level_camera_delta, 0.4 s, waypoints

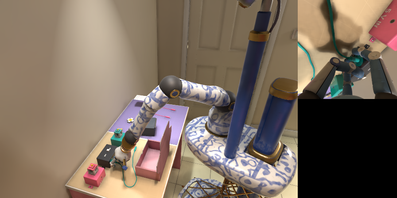R -213 866 750, -41 90 13, -86 -43 28, 31, tips 0 28 103, 18 11 146, -18 10 147. Base. Camera 892, -2 51 86, 100 4 0

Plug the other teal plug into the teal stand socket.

R511474498500500500509t500450529i508505486m491505486 B500500500
